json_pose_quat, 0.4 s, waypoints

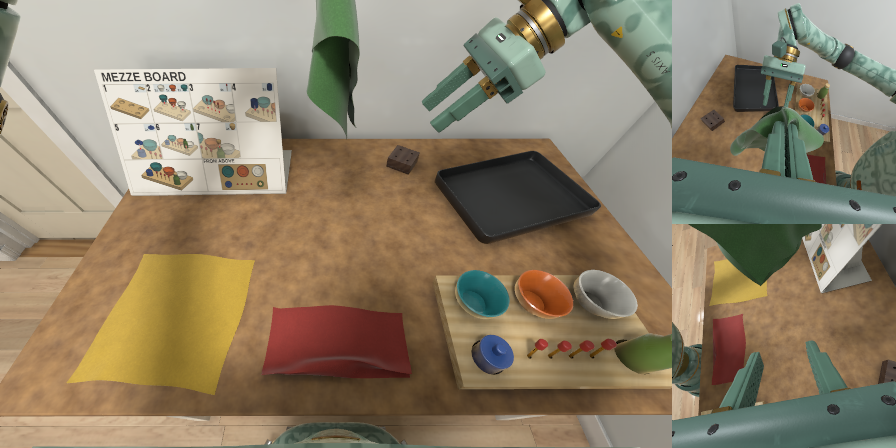R 543 -151 323, -1 66 -75, 100 1 -1, 50. L 532 32 513, 0 -82 -57, -100 0 1, 2. Base. Head 0 52. Camera 152 0 543, 62 0 -78, 0 -100 0
{"right": {"position": [0.543, -0.151, 0.323], "rotation": [0.255, -0.658, -0.664, -0.248], "gripper": 0.050}, "left": {"position": [0.532, 0.032, 0.513], "rotation": [0.331, 0.629, -0.624, 0.325], "gripper": 0.002}, "base": [0.000, 0.000, 0.000], "head": [0.001, 0.901]}

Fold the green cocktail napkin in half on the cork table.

{"right": {"position": [0.541, -0.151, 0.324], "rotation": [0.252, -0.660, -0.664, -0.245]}, "left": {"position": [0.531, 0.032, 0.515], "rotation": [0.326, 0.627, -0.629, 0.322], "gripper": 0.004}}
